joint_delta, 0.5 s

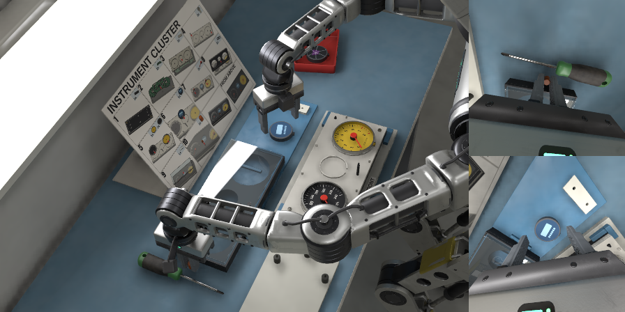R joints 85 8 -91 71 -94 88 -76, 492 5 41, 0 -1 -100, -65 -76 0, 76. L joints 79 44 -82 46 -96 86 -94, 561 426 16, 0 0 -100, 99 -10 0, 12. Torso joints 366. Base. Camera 135 1038 1245, 27 -57 -77, -94 -34 -8

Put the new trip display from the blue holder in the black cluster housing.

R474500484499482473502500 L500500500500500500500496 B500500500
